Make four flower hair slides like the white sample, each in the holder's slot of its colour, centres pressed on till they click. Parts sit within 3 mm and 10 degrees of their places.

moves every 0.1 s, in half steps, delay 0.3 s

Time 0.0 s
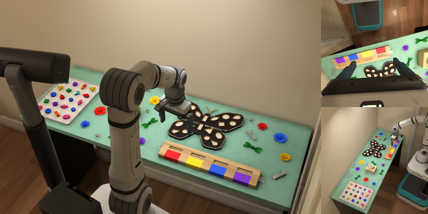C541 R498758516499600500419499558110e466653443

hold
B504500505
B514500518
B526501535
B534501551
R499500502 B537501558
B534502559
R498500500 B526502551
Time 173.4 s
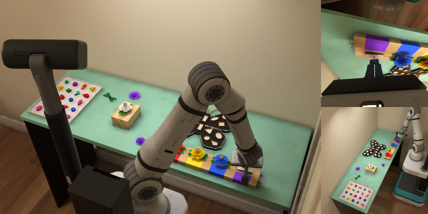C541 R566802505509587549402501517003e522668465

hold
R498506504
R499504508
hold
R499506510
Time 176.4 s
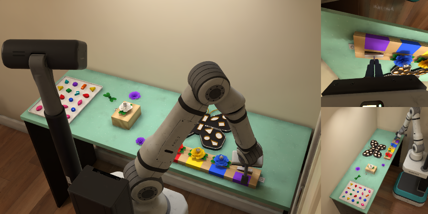C541 R566802506509587549401500517002e523668465

R500506502500502502500
R500504500500494500500
R500504500500492500500
R498506500498498500500
R500506500498504500500
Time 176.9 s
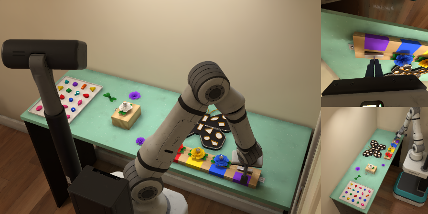C541 R566802506510586549402500519003e523668465

R500506500498508500500
R498504498500504502500
R496506500500496502500
R498506502498492500500
R498506502498496500500
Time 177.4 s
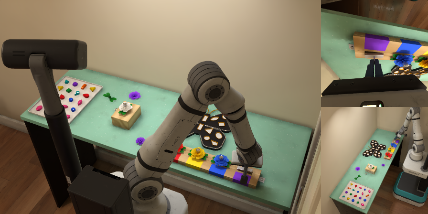C541 R566802506510587549402500519003e522668465

R496504504500504502500
R498506504500508502500
R501506506
R501506506500498500500
R498504504500492500500
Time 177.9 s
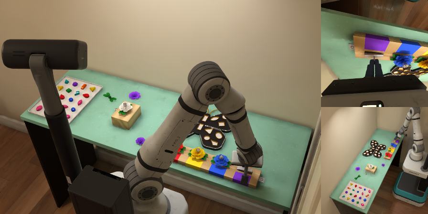C541 R566802506509587549402500518002e522668465

R500506502
R502506502500500502500
R502504498500506500500
R500504498500506500500
R500506496500500500500
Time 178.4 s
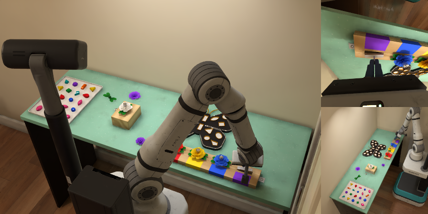C541 R566802506509587549401500517002e523668466

R500506496498494500500
R499504494498494500500
R498506496498500502500
R496506498498506502500
R496506500498506500500
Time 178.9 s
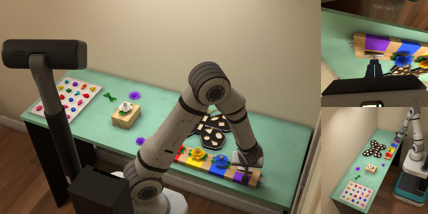C541 R566802506509586550401500517003e523668465

R494504501
R492506503498496502500
R498506502498492502500
R500506502
R500506502500500502500
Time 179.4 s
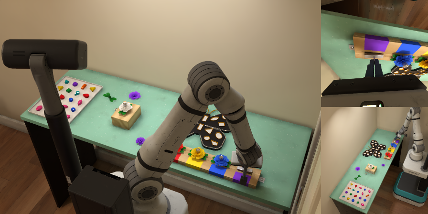C541 R566802505510586549402501520002e522668465

hold
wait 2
R498506504
R499506508500504500500
R501504508500508500500
R501506508
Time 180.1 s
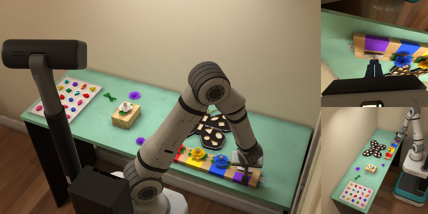C541 R566802505509587549401500517003e523668465

R499506508500496502500
R499506506500492502500
hold
R498504504502502500500
R500504502502506500500
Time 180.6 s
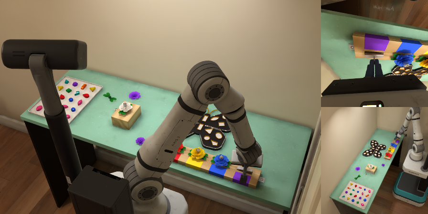C541 R566802506510587548402500520003e522668466

hold
R502506498500498500500
R502506498498494500500
R504506496
R503504494498502500500
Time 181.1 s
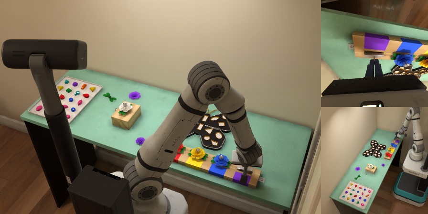C541 R566802506510586549402500520003e522668466

R503506494500506500500
R502506496500506500500
R500504496498502500500
R498506496496494500500
hold
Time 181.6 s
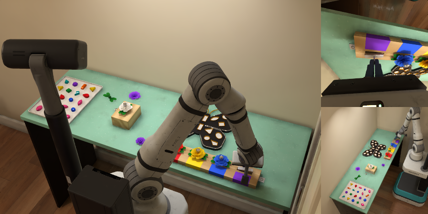C541 R567802506510586550402500519003e523668465

R496506496498498502500
R494504499498506502500
R494506499498508502500
R494506503498502500500
R498506502500494500500
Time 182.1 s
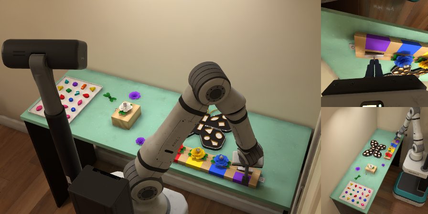C541 R566802505509586550402500517003e523668465

R498504500
R500506500500498502500
hold
hold
hold
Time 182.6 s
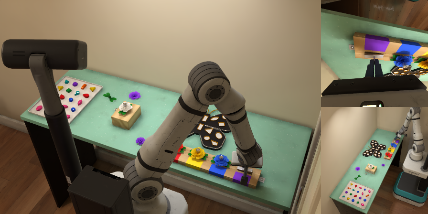C541 R566802505510586549402501518003e523668465

R500504502498498500500
R500506504498500500500
R502506504498504502500
R502504504500508502500
R501506506
R503506506500496500500
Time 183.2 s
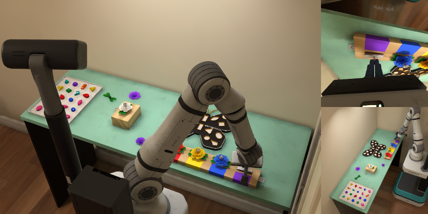C541 R566803505510587549402501518002e523668465

R502504504500492500500
R500504502
R500506502500502500500
R502506500500506500500
R502504500500506502500
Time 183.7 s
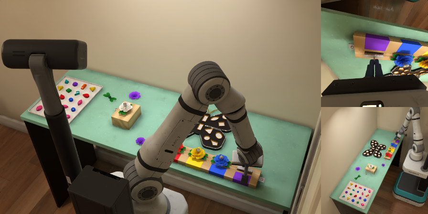C541 R566802506509587549402500518003e523668466

R500504498500500502500
R500506498500494500500
hold
R500506500498500500500
R498504498498506500500
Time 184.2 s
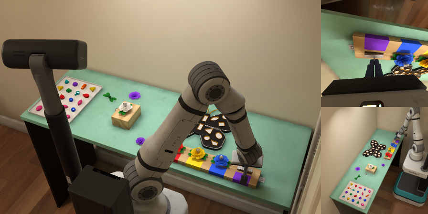C541 R566802506510586549402500520002e523668465

R498506498498506500500
R498506500498502502500
R498506502498494502500
hold
hold
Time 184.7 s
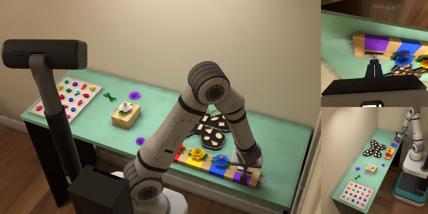C541 R566802506511586549402501521002e522668465

R498504504500504500500
R500506504500506502500
hold
R502506502500496500500
R502504502500492500500
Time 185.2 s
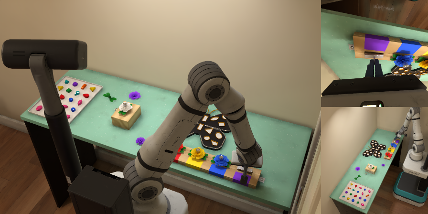C541 R566802506510587549402501520003e522668465

R504504502500496500500
R504506500500502500500
hold
hold
R502498500498504500500
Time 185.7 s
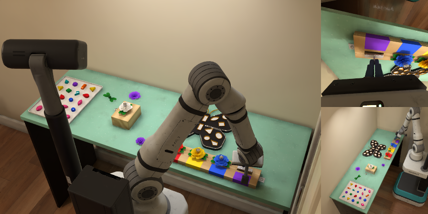C541 R566802506509587549402500518003e523668465

R502496498498508500500
R500496496498510500500
R499498494498510500500
hold
R500500498500504500500
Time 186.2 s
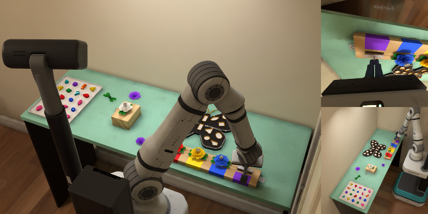C541 R567802506511587548402500522003e522668465

hold
hold
hold
hold
hold
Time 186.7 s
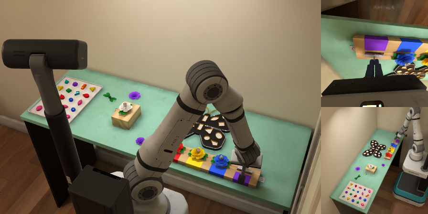C541 R566802505513587547404500526003e521667465

R498500500
R498500500500498500500
R498502500500496500500
hold
R500504500
R500506500
R500508500
R500508500
R500506500
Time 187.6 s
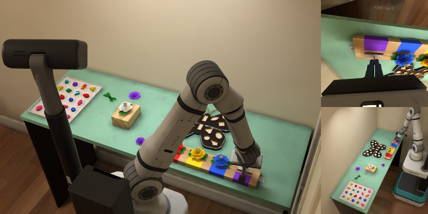C541 R566802505512587548403500525003e522667465

hold
hold
R500502500500500502511
hold
hold
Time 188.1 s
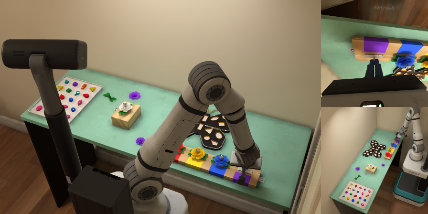C541 R566804505512587548403500525003e523668466

hold
hold
hold
R500482500500500498500
R496462504
R474448521498498498500
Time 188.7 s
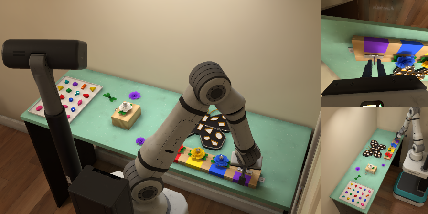C541 R566804505512587548403499525014e523668466

R450446542498496500500
R430460562498494500500
R419476569496490500510
R415488573494488503500
R413492574494484503500
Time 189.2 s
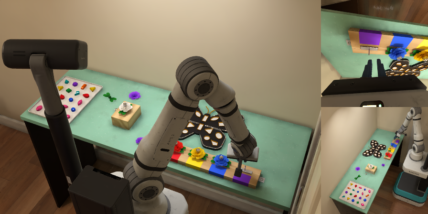C541 R561795509512587547403501523014e512662466

R415494573494484501500
R415494573494482501500
R413492574494482501500
R415492573494482501500
R416492575494484501500
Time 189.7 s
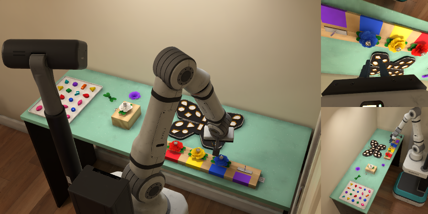C541 R538791528506590543401501512024e498659473

R416492575494484501500
R414492576494482503500
R414492576494482503500
R416492575494484501500
R416492575494484501500
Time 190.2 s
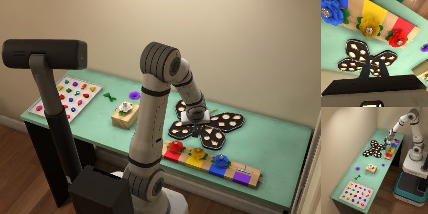C541 R515790547500593538400501497024e489658480

R413492574494482501500
R413494574494482501500
R414494576494484499500
R415494573494484499500
R415494573494484499500
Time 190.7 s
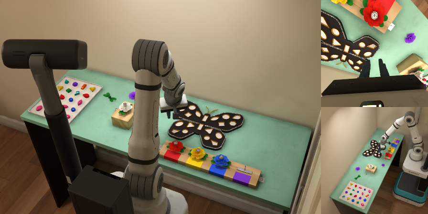C541 R492788566495595531402500482024e481661490

R415494573494482499500
R413494574494482499500
R415494573494484499500
R415494572494484499500
R415494572496484498500
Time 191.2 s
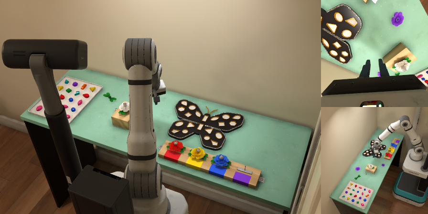C541 R472786583493597525405501469024e473667503

R415494573496484498500
R415494573494484499500
R415494573494484497500
R415496572496482496500
R415506570496482496500
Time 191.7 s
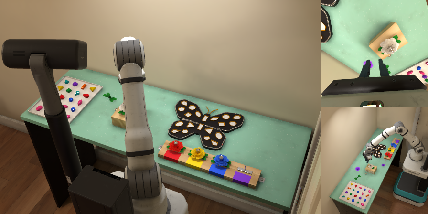C541 R449785602492598518411501455024e463677516

R419522569494480497500
R430550560494482497500
R447574548496484496500
R467584530498488498500
R480582516
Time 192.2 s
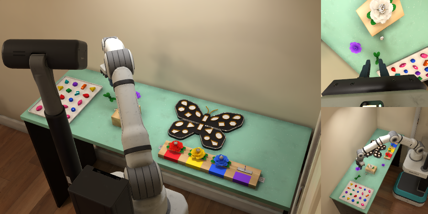C541 R425785622493599509420500440024e451697532

R491564507502498500500
R498542502
R500524500
R502514500500500500500
hold
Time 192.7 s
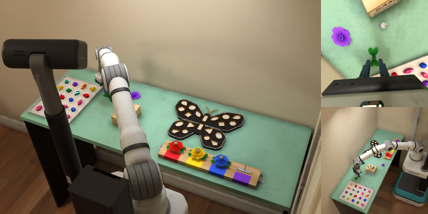C541 R416805629494600506426500433024e445718541

hold
hold
hold
hold
R498508504
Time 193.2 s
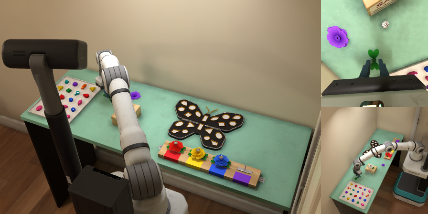C541 R416809629494600506426500433024e445720542

R497516510500502500500
R497520510
R499518506500502500500
R500514500
R500510500
R500504500
hold
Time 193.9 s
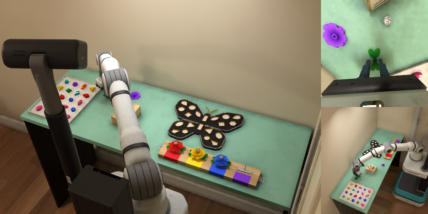C541 R416812631495600506425500433024e444724543

R500500500500500500483
hold
hold
hold
hold
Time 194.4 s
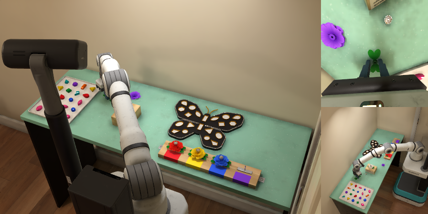C541 R416814631495600506425500434024e444725543

hold
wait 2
R500480500
R502458498
R507426493
R515408486500498500500
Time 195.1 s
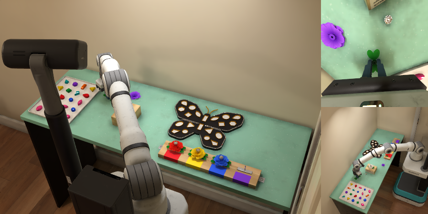C541 R416814631495600506425500434014e444725543

R529400475500496500500
R548412459500494500500
R564436443498492500500
R577462431498492500500
R585484426498494500500
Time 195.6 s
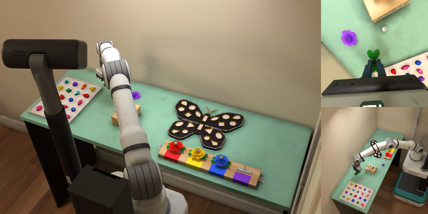C541 R420793627494600507427500432013e447711539

R586496424500494500500
R586500424500494500500
R586500422498494498500
R586498424498494498500
R584500425498492498500
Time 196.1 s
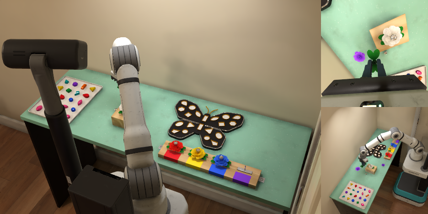C541 R441786609493600507431500428014e458687526

R586500424500494500500
R586500424500494500500
R586498424498494500500
R584500425498494498500
R586500424500494498500
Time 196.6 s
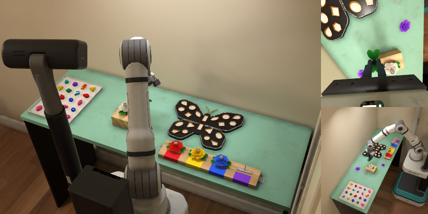C541 R464787590493600506435500424014e469674513

R586500424500494498500
R586498424498494500500
R585500427498494500500
R585500426500494498500
R586500424500494498500
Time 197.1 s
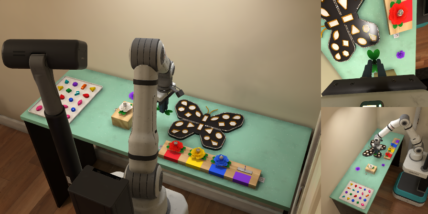C541 R487787570493600506440500420014e479666501

R586500424498494498500
R586500424498494500500
R587500426498494498500
R586500424500494498500
R586500424500494498500
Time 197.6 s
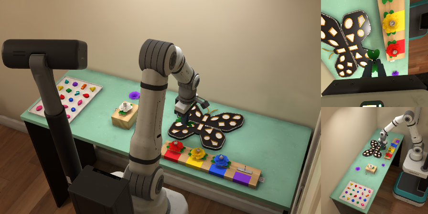C541 R510787551492600505444500417014e487662490

R586500424498494500500
R587500426498494500500
R589500426498494498500
R588500424498494498500
R588500424500494498500
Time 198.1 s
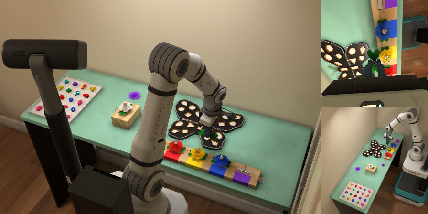C541 R532787531492600505449500414014e496660481

R587506426500494498500
R583514429
R572532440498498500500
R557544454498498500500
R533546474
